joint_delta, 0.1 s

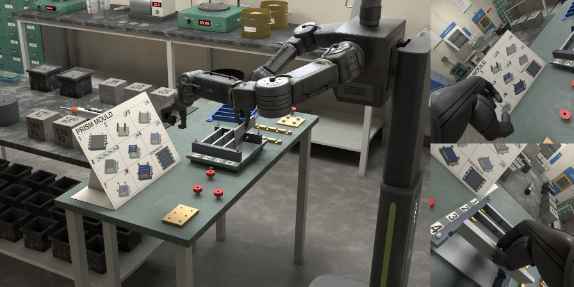R joints 79 21 -107 99 45 -71 92, 498 -14 946, -15 -1 -99, 99 -1 -15, 3, tips 12 30 105, 19 45 106, 4 45 105, -9 36 47, -18 35 43. L joints 72 79 -76 98 83 -49 5, 533 405 1080, 0 -1 -100, -97 26 0, 11, tips 14 -23 91, 14 -56 92, 6 -37 62, -8 -34 56, -18 -33 50. Torso joints 841. Base. Camera -427 1887 1815, 44 -80 -41, -88 -48 -1

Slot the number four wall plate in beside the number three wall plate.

R471472492463481515509497t503520492i498489495m500492496r500500500l500500500 L500501500502500500501501t500500500i500500500m500500500r500500500l500500500 B500500500
